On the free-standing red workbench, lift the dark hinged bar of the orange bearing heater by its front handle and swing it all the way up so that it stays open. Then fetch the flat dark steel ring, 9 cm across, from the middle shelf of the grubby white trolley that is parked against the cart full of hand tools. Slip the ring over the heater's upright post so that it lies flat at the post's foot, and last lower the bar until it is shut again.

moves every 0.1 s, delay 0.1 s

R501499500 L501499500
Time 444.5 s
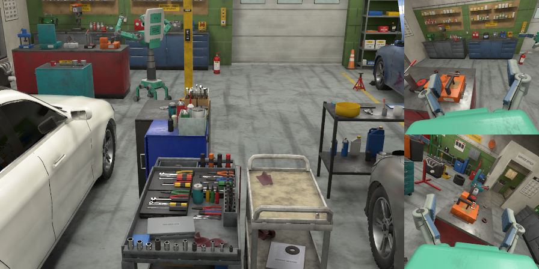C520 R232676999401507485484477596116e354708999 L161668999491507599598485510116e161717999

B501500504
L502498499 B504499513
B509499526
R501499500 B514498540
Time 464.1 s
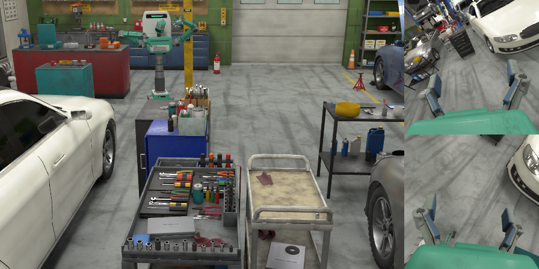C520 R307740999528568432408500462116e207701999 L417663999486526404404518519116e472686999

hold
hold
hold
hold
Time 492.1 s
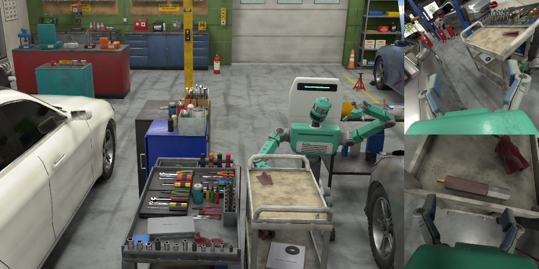C520 R639890960496571429400500506116e612853999 L763740998448526418420519557116e857763999

B527504500
B536507500
B544508500
B552508499
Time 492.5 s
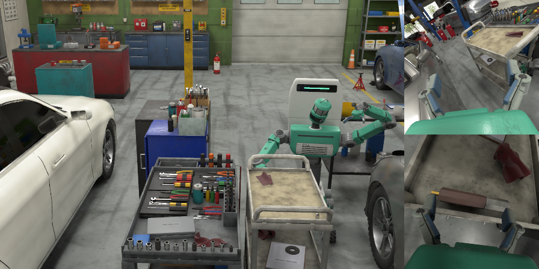C520 R638890945496571429400500506116e611853999 L761739983449526418420519556116e857763999

B559508499
B564509499
B568510499
B570510499
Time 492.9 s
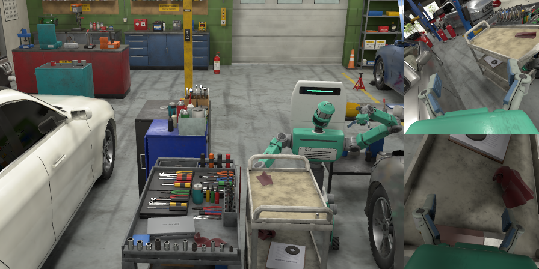C520 R637890919496571429400500506116e611853999 L760740957448526418420519557116e856763999

B571510500
B572510500
B570510499
B566510499
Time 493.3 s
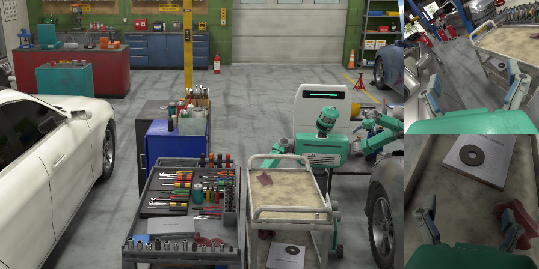C520 R636891889496571430400500506116e610853999 L760740926448526419420519557116e856763999

B562509499
B556508499
B549507500
B541506500
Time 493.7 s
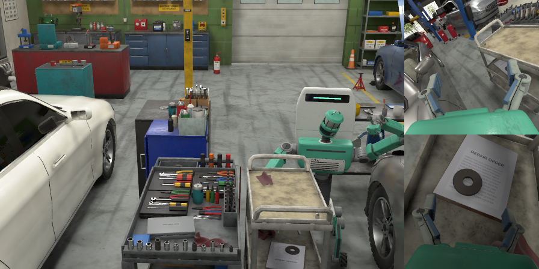C520 R636891865495571430400500506116e610853984 L759740902448526419420519557116e855763981

B533505500
B523503499
B513502500
hold
